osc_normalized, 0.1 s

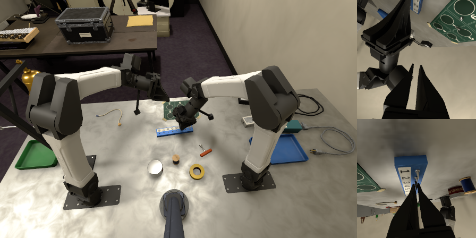R 318 -63 830, -20 59 -78, -95 -31 0, 6. L 403 -1 941, -8 -93 -35, 94 5 -34, 12. Camera -86 -7 1437, 60 -6 -80, -9 -100 0

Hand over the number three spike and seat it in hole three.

[0.002, 0.001, 0.009, 0.005, -0.008, 0.000, 0.90, 0.000, 0.000, 0.000, 0.000, 0.000, 0.000, 0.67]
